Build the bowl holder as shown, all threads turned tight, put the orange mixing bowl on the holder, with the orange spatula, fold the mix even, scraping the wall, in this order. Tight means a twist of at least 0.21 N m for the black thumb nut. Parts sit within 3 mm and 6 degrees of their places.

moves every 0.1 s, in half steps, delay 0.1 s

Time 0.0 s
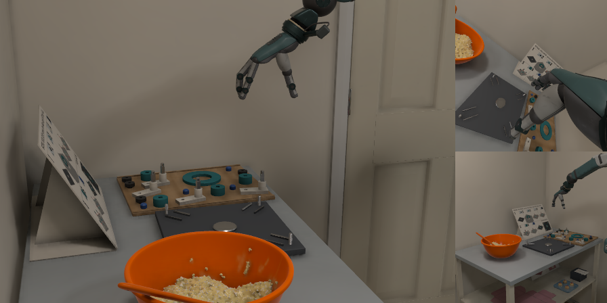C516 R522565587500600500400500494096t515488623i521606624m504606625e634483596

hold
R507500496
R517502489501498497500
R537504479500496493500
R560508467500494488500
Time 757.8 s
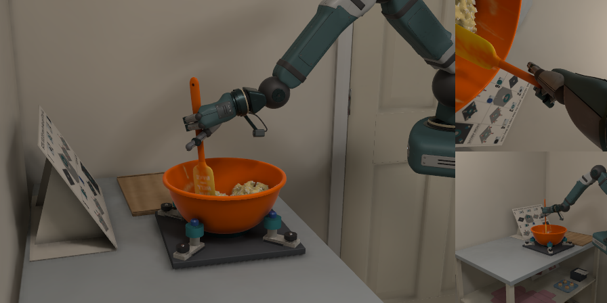C516 R471586593414532540456494410000t564596579i523547556m505545553e588504612

R502530492
R500534500
R500534500
R500530500500500500500
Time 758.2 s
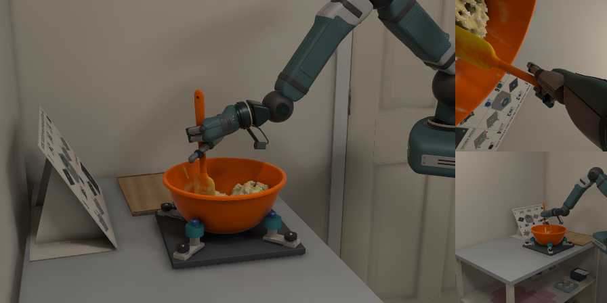C516 R472592590412527539459496409000t564596580i523547556m505545553e585507610

R500526500
R501516502
hold
hold
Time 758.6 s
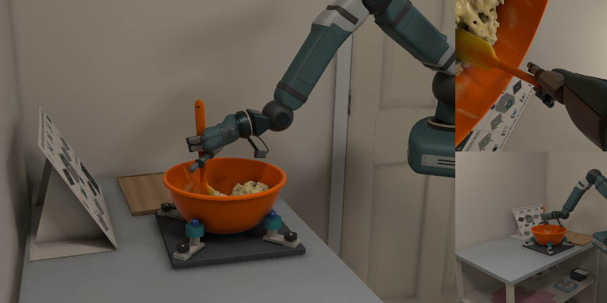C516 R472596590412527539459496409000t564596580i523547556m505545553e583510610

hold
hold
hold
hold
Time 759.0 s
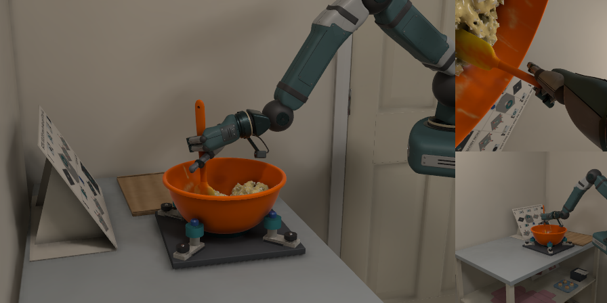C516 R472597590412527539459496409000t564596580i523547556m505545553e583510610

hold
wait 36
Ri500501497m500501497
Ri500500506m500501509
Ri499504516m500505521
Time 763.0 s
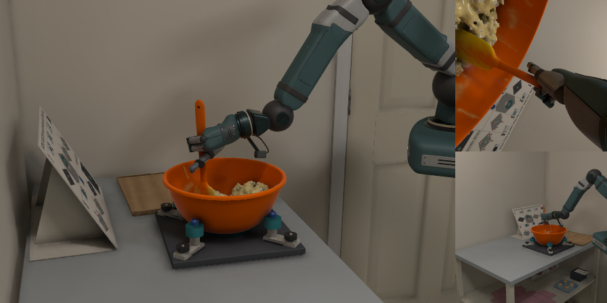C516 R472596590412527539459496409000t564596580i523546556m505545553e583510610

Ri499506520m500507525
Ri500508517m500508519
R500500500i500506510m500505510
Ri500502503m500503504
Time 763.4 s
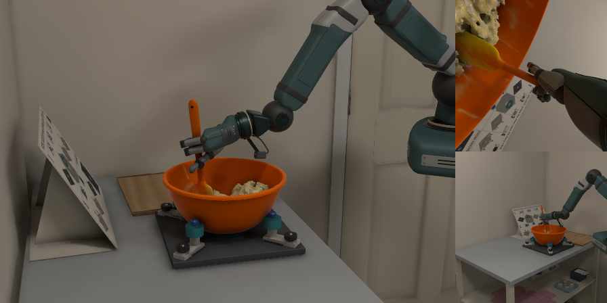C516 R472597590412527539459496409000t564596580i522551575m505550577e582510610

hold
hold
hold
hold
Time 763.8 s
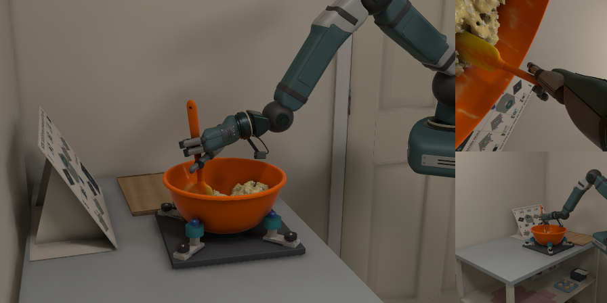C516 R472597590412527539459496409000t564596580i522553578m505553581e582510610

hold
hold
hold
hold
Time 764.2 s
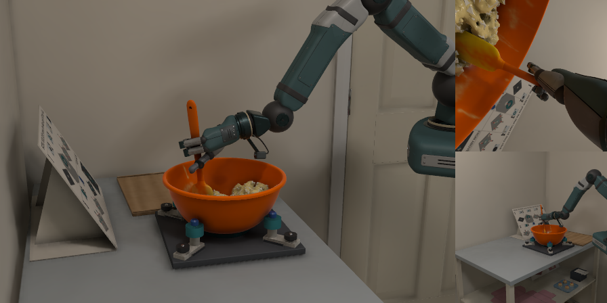C516 R472597590412527539459496409000t564596580i522553578m505553581e582510610

hold
hold
hold
hold
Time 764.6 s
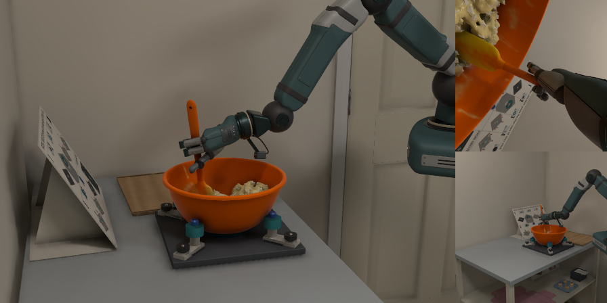C516 R472597590412527539459496409000t564596580i522553578m505553581e582510610

hold
hold
hold
hold
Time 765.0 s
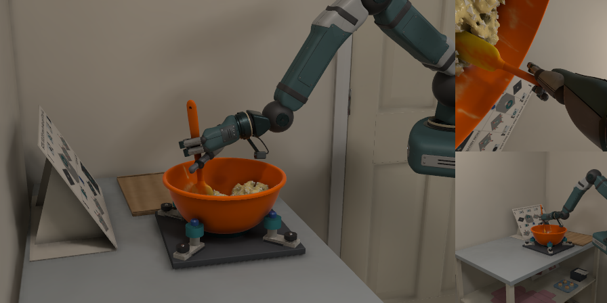C516 R472597590412527539459496409000t564596580i522553578m505553581e582510610

hold
hold
hold
hold
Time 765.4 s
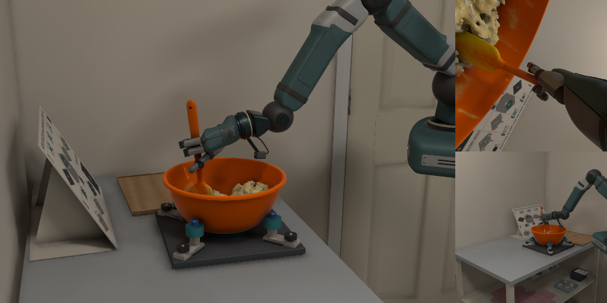C516 R472597590412527539459496409000t564596580i522553578m505553581e582510610

hold
hold
hold
hold
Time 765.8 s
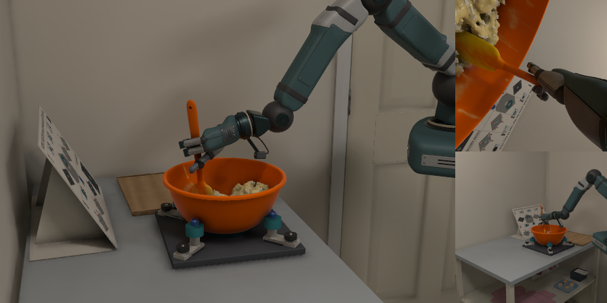C516 R472597590412527539459496409000t564596580i522553578m505553581e582510610

hold
hold
hold
hold
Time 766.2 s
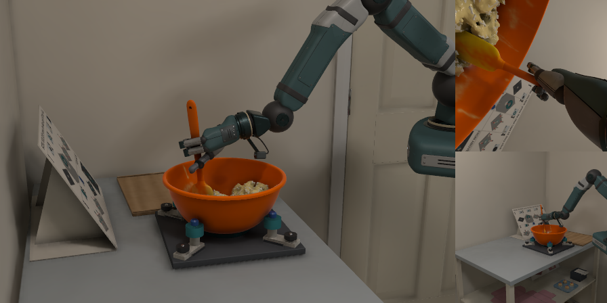C516 R472597590412527539459496409000t564596580i522553578m505553581e582510610

hold
hold
hold
hold
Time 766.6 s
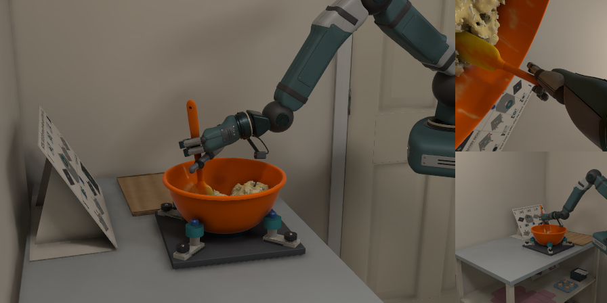C516 R472597590412527539459496409000t564596580i522553578m505553581e582510610

hold
hold
hold
hold
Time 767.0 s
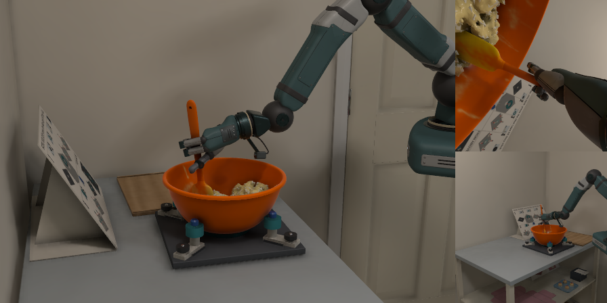C516 R472597590412527539459496409000t564596580i522553578m505553581e582510610

hold
hold
hold
hold
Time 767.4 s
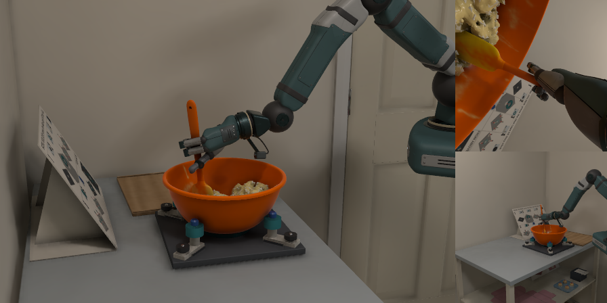C516 R472597590412527539459496409000t564596580i522553578m505553581e582510610

hold
hold
hold
R500488500501500497500
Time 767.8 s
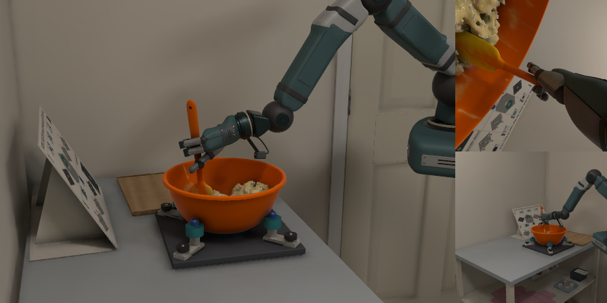C516 R472597590412527539459496409000t564596580i522553578m505553581e582510610

R500476500504500495500
R499466498505498492500
R499462498505498490500
R499458498505498490500
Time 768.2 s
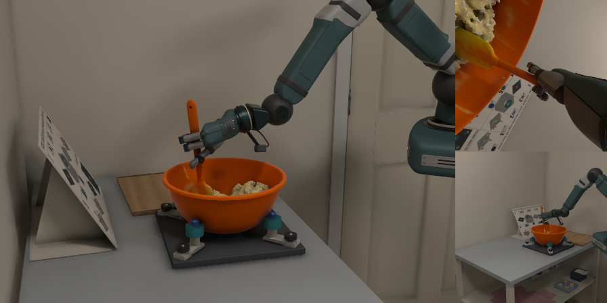C516 R472593590413529539459499409000t564596580i522553578m505553581e585507610

R499460498505498492500
R501466497503498493500
R499472498503500493500
R500482500
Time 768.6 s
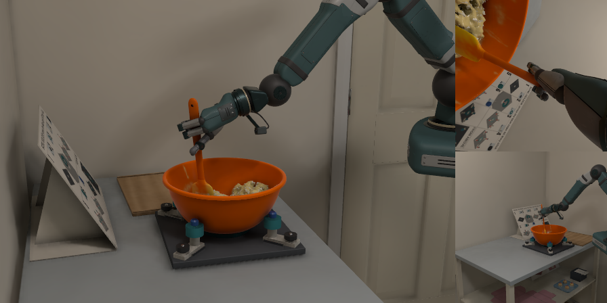C516 R472585589414533539460505408000t564596580i522553578m505553581e590503611

R500492500
R500500500500500500500
Ri500500499
Rt501500500
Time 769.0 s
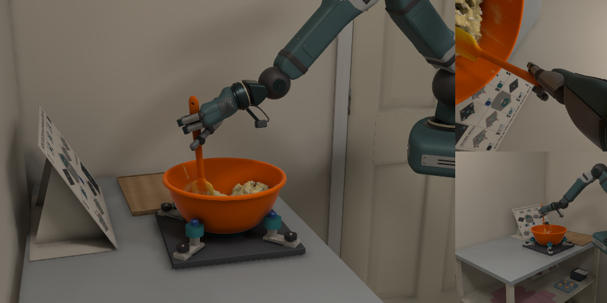C516 R472583589415534539460506408000t564596580i522553578m505553581e591502612

hold
hold
Rt499500500i500499500
Rt499500500
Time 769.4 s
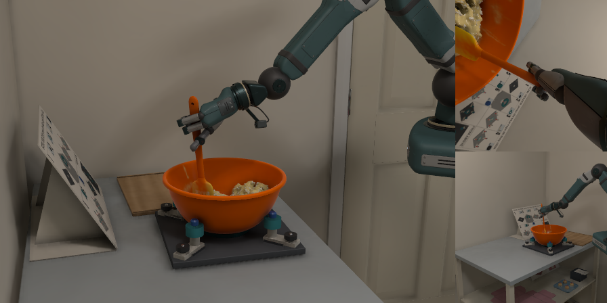C516 R472583589415534539460506408000t566595580i522553577m505553581e591502612

Rm500495488
Rm500500499
Ri500500499m500500499
Ri500499498m500500498
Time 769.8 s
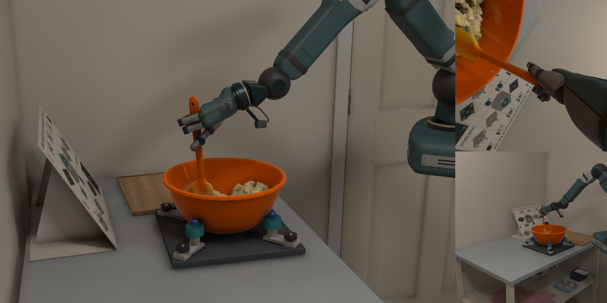C516 R472583589415534539460506408000t565595579i522552577m505550574e591502612

Ri500499497m500499497
Ri500499496m500499496
Ri500499496m500500496
Ri500499496m500500496
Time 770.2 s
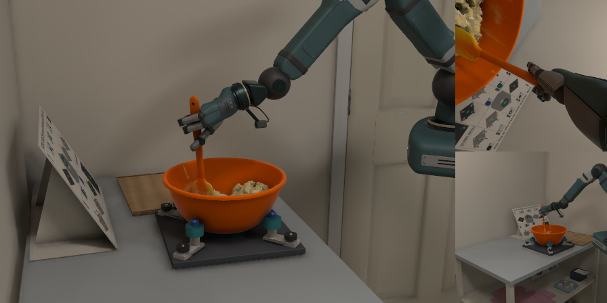C516 R472583589415534539460506408000t565595579i522551575m505551574e591502612

Ri500499496m500500496
Ri500499496m500500496
Ri500500496m500500496
Ri500500496m500500496
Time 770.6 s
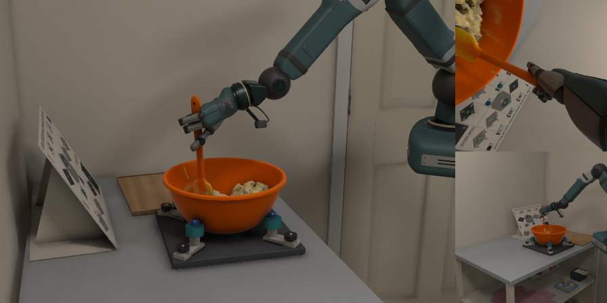C516 R472583589415534539460506408000t565595579i522550571m505551569e591502612

Ri500500496m500500496
Ri501500496m500501496
Ri501500496m500501496
Ri500500496m500501496
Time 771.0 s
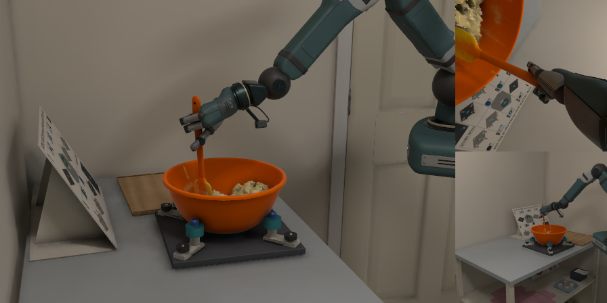C516 R472583589415534539460506408000t565596579i522550567m505550565e591502612

Ri500500496m500501496
Ri500500496m500501496
Rm500501496
Ri500500496m500501496
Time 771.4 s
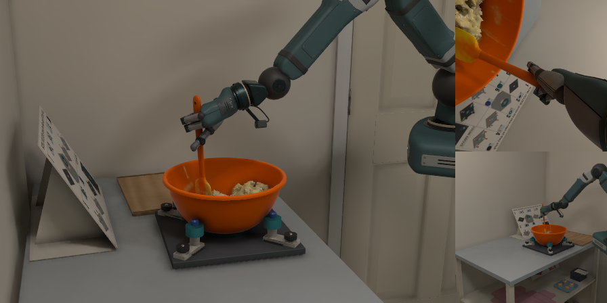C516 R472583589415534539460506408000t565596579i523549565m505549562e591502612

Rm500501496
Rm500501496
Ri500501496m500501496
Rm500501496
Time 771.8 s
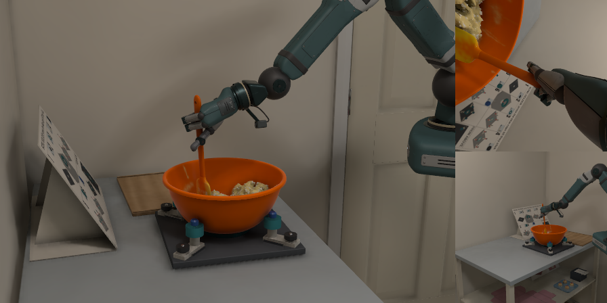C516 R472583589414534539460506408000t565596579i523548563m505547559e591502611

Rm500501496
Ri500501496m500502496
Rm500502496
Rm500502496
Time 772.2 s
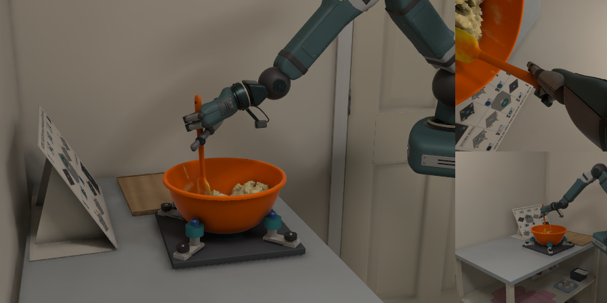C516 R472583589414534539460506408000t565596579i523548561m505546556e591502611

Ri500501496
Rm500502497
hold
Ri501501496
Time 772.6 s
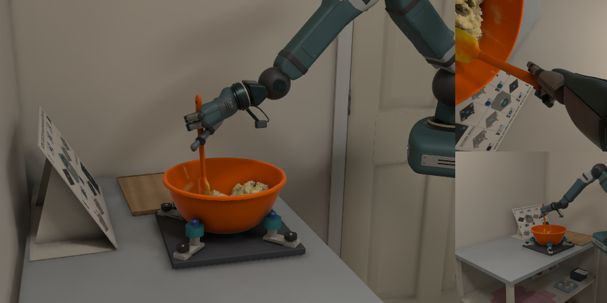C516 R472583589414534539460506408000t565596579i523547559m505545554e591502611

hold
hold
hold
hold
